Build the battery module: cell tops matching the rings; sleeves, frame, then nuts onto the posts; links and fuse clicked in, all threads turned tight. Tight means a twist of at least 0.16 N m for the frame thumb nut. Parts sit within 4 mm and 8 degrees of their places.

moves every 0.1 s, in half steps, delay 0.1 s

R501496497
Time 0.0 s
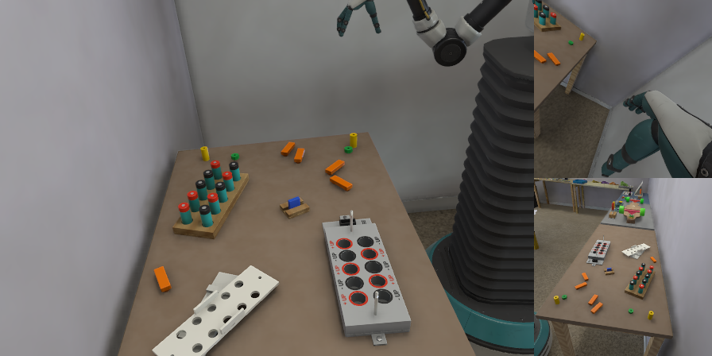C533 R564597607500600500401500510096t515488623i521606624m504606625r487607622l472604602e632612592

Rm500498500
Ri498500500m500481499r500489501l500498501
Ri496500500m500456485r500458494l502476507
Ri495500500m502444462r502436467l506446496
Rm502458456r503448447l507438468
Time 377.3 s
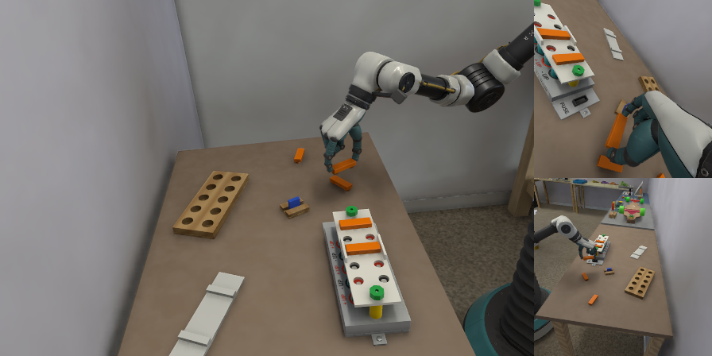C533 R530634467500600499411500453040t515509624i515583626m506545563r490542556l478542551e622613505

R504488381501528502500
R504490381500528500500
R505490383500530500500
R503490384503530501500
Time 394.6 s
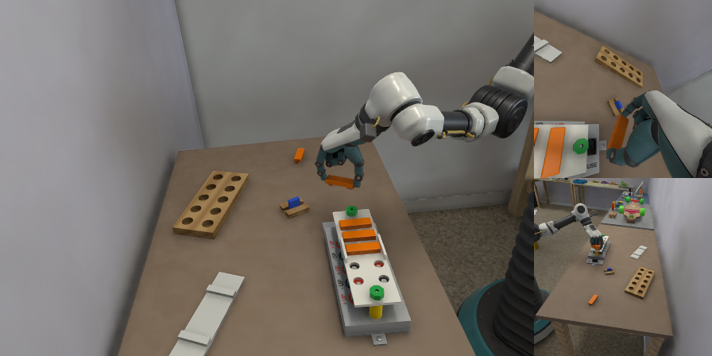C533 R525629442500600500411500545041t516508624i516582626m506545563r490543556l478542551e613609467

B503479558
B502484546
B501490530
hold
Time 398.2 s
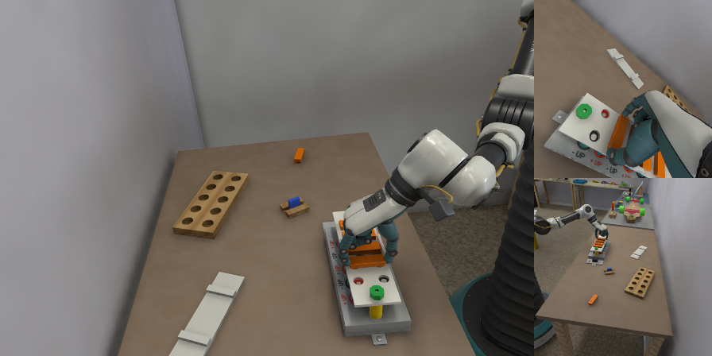C533 R530639393499600500400499499041t516508624i516582626m506545563r490543556l478542551e613606448

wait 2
R503498501
R503500501t501514499i500486498
Rt501505500i500495500
Rt500499500i500501500
Rt500497500i501503500
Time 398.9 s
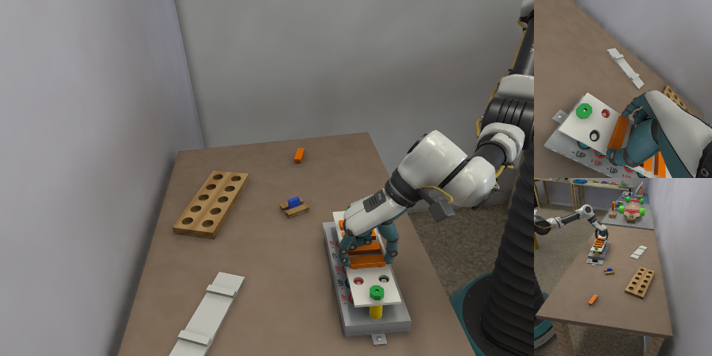C533 R530640393499600500400499499042t516507624i515582626m506545563r490543556l478542551e613606448

Rt500495500i501505500
Rt499494500i500508500m500499505r500499502l501498503
Rt499498500m500498507r500498506l500499503
Ri499503500m500499508r500500505l500499504
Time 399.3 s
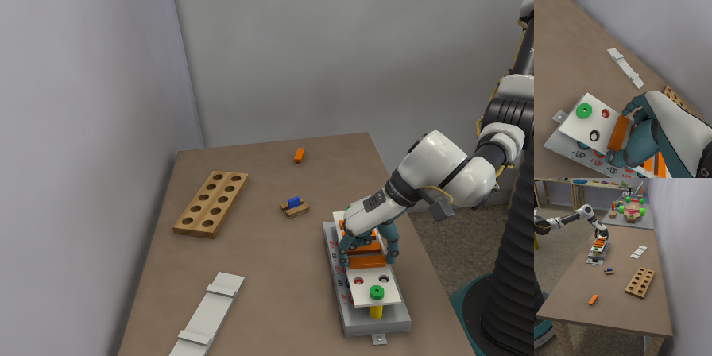C533 R530639393499600500400499499049t516502624i516587626m506545563r490542557l478542551e613606448

R503494501t500502500m500500506r500499503l500499502
R505486503m500500505r500500502l501498504
R508476506499500498500t500501500r500500502l501499504
Rr500500502l501499504
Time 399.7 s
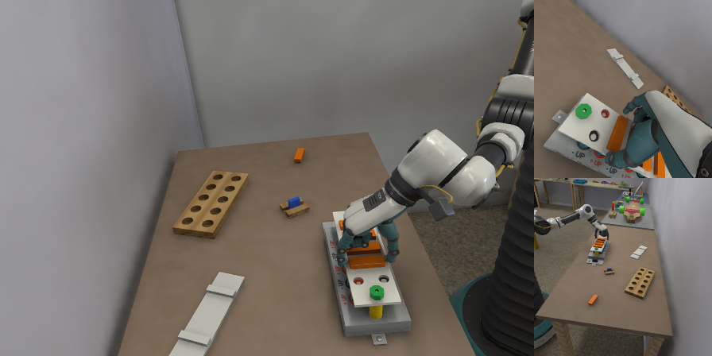C533 R530639393499600500400499499050t515502624i515591626m506544572r490541562l478540556e613606448

R505488503r500500502
Rr500500502
Rt500506500i500496500r500499502
Rt500512500i500490500
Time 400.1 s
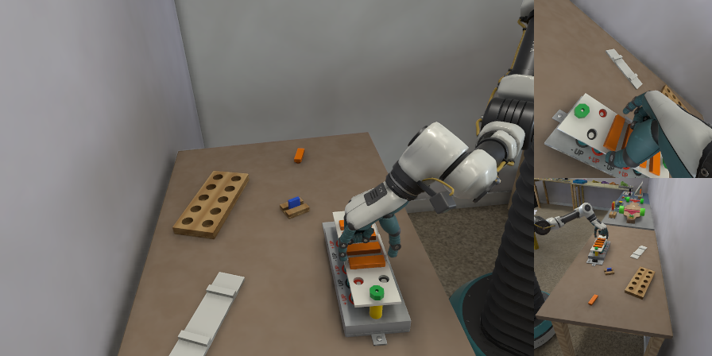C533 R531637394500600500400500499049t515503624i515590626m506544574r490541565l479539560e613606448

Rt500512500i500490500
Rt500511500i500490500
Rt500502500i500499500
Rt500507499i501493499m500500498r500500498l500501498
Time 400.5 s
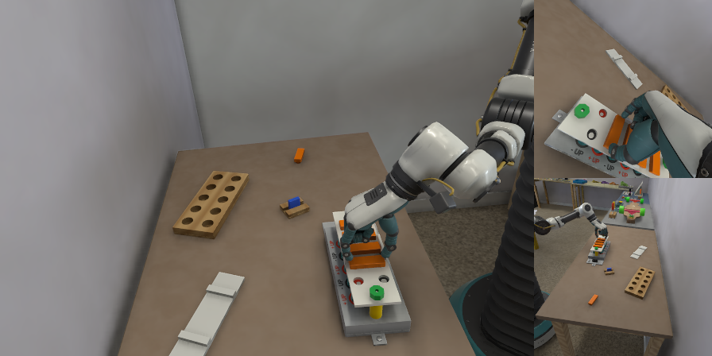C533 R531637394500600500400500499030t515516624i515579626m506544574r490540566l479539560e613606448

Rt500498500i500498500m500500501r501500500l500501500
Rt500504500i500491499m500500499r500500499l500500499
Rt500499500i499500500m500500501r500500501l500500501
R503502501t500501500
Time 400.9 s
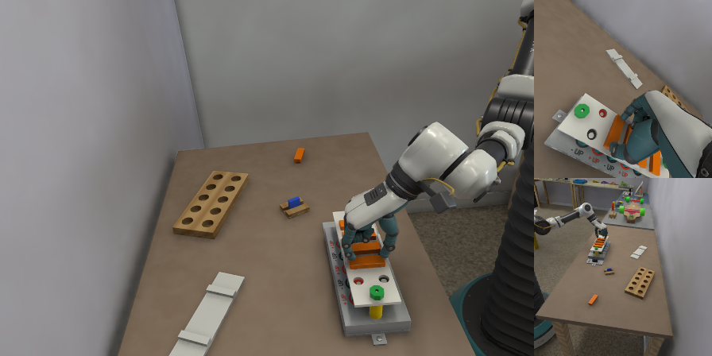C533 R531637394500600500400500499025t515518624i515573625m506543573r490540565l478539559e613606448

R503510501i500503500
R503516501
R502518499
R504524499
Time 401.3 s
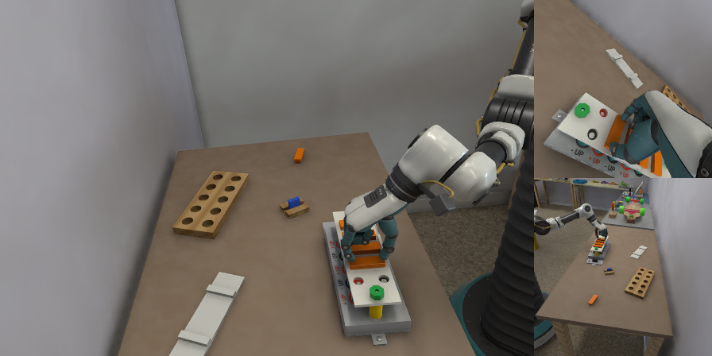C533 R531638394500600499400500499026t515518624i515574625m506544574r490540566l478539559e613606448

R504530501
R504532501i501502501
hold
hold
Rt501502501
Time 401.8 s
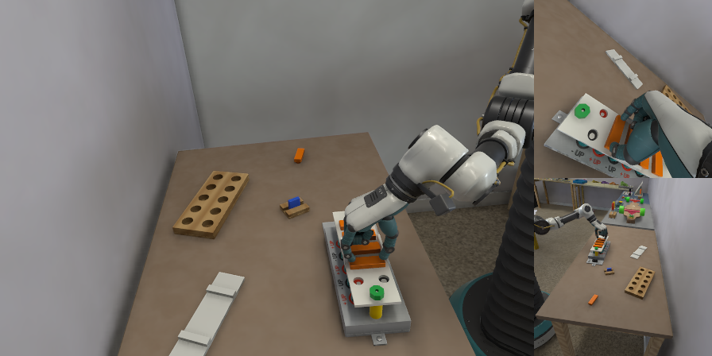C533 R531638394499600499400499499027t514517624i515574625m506544574r490540566l478539559e613606448

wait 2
R504518501i501503501
R504506501
R504498499t501502500
R504492499t501496500i500509501
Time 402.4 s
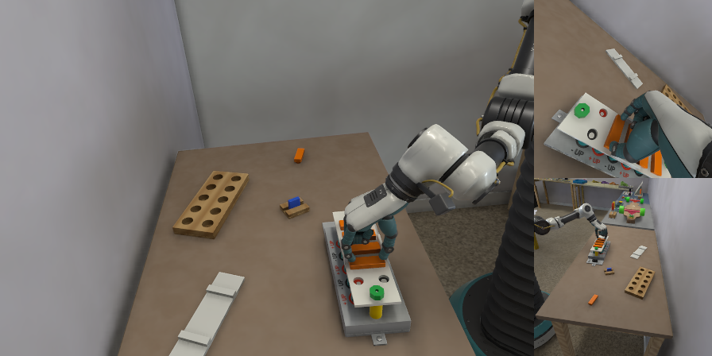C533 R531637394500600499400500499026t515518625i516575626m506544574r490540566l478539559e613606448

Rt501483500i501521500
R504492501t500484500i501522499
Ri499509498
R504496501i499499499
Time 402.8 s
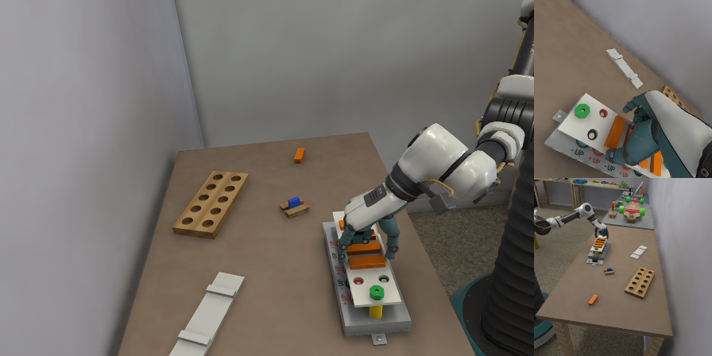C533 R531637394500600500400500499050t516505625i516595626m506544574r490540566l478539559e613606448

R503508497i499495500
R503518495t500503499i500493500
R501514497i500493500
R502504499i500494500
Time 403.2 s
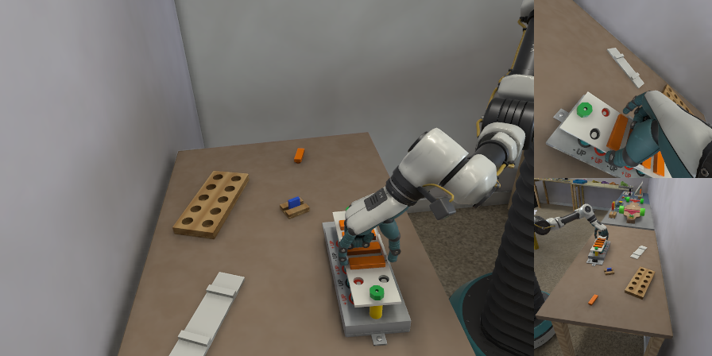C533 R531639393500600500400500499047t516504624i515589625m506544574r490540566l478539559e613606448

Rt500505500i500494500
Rt499506500i500499500
Ri500499500
Rt500503500i500496500
Rt501509500i501488500m500500498r500500498l501500498
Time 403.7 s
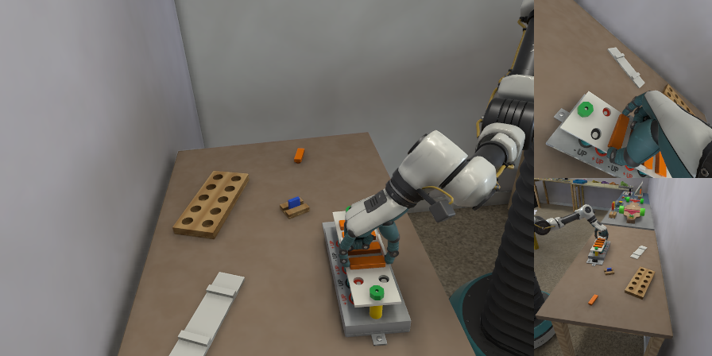C533 R531640393500600500400500499041t515509624i515586625m506544574r490540566l478539559e613606448

Rt501515499i501481499m500500497r500500497
Rt501517499i502480498m500500497l501500497
Rt500518498m500500497r500500497
Rt501518498i501481498m500500497r500500497l501500498
Rm500500497l501500498
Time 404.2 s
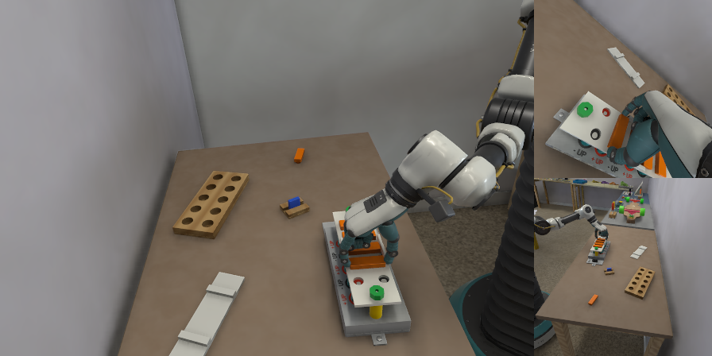C533 R531640393500600500400500499039t515510624i516584625m506544570r490540562l479539556e613606448

Rm500500497r500500497l500500498
hold
Rm500500497r500501497l500500498
hold
R504492501m500500497l500501498
hold
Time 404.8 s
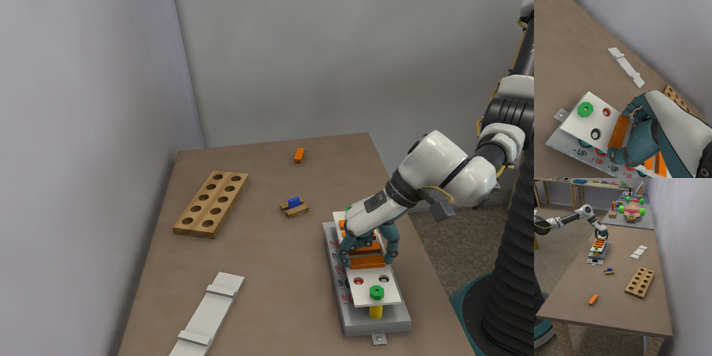C533 R531640393500600500400500499039t515510624i515584625m506544565r490540558l479540553e613606448

Rm500501498r500501499
R503492501
Rm500501499l500501499
Rr499501499
Rt500513499i501485499
R503494501t500504500i500495500r500501500
R503496501t500499500i500501500r501499501l500499501
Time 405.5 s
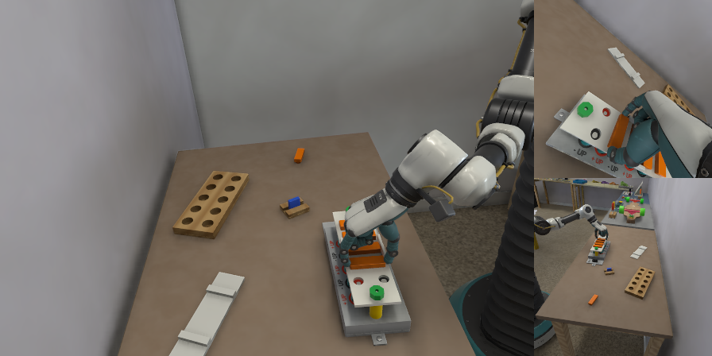C533 R531640393500600500400500499041t515509624i515585625m506545562r490542557l478541551e613606448

Rt500497500i500503500
R503494501t500495500i500505500
R503482501t500494500i500506500m500499505r500499502l500500502
R500470506500502500500t500494500i500505500m500498507r499499506l501498503
R487464531500508500500m500499509l501499505
R471468562500516500500m500500506
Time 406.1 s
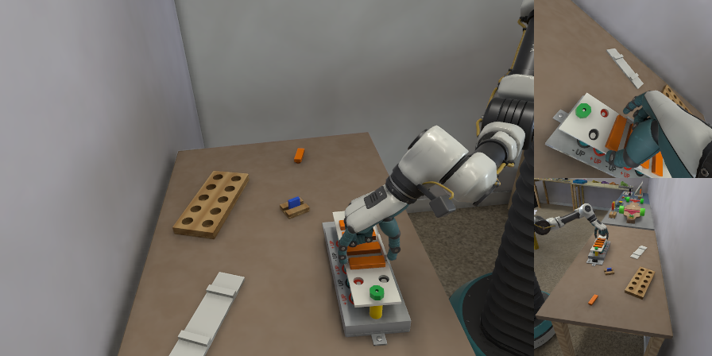C533 R531637394500600500400500499050t515503624i515591625m506544567r491540559l478540554e613606448

R457482589500522500500m500500505r500500502l500500503
R451494602500526500500r500500502
R449502609500528500500r500500502l500500502
R449504611501530502500r500500502
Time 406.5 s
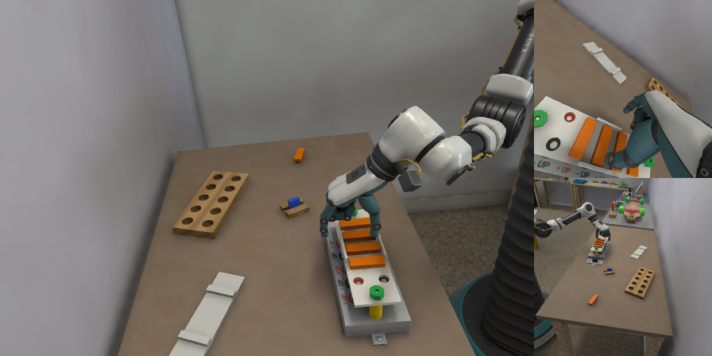C533 R523634409500600499401500512051t515501624i515592625m506543574r490540564l478539558e607608456

R453504609503530501500
R456506613502532499500
R458504612500534500500
R461504615500538500500
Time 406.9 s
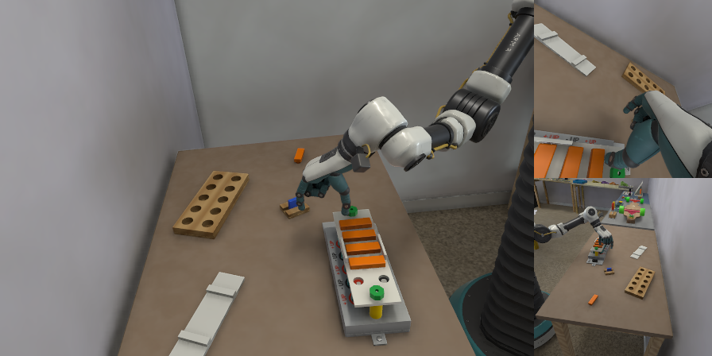C533 R513635430500600500405500532051t515501624i515592625m506543574r490540566l478539559e600609469

R466506616500540500500
R469506615500540500500
R475506613502542499500
R480504609502542499500
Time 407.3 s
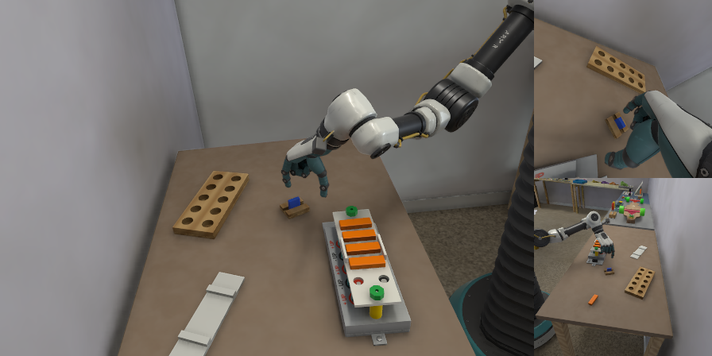C533 R506637453500600499417501556051t515501624i515592625m506543574r490540566l478539559e593608482

R487504603500542500500
R490504602501542502500
R495504596501542502500
R499504595502544499500
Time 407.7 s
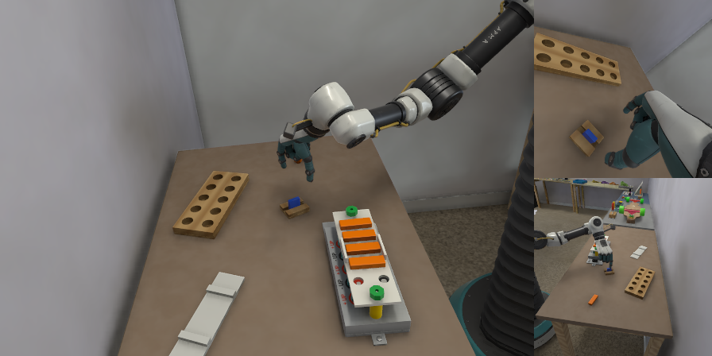C533 R502639474500600499437501577051t515501624i515592625m506543574r490540566l478539559e589605493

R502504592502544499500
R505502589500542500500
R508504585500542500500
R510502583500542500500
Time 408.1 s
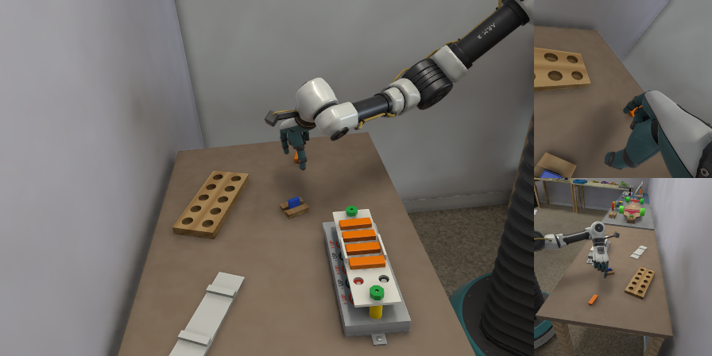C533 R502641492500600500462500592051t515501624i515592625m506543574r490540566l478539559e586602502

R512502582500542500500
R513502582502542499500
R513506580502544499500
R514512577500544500500
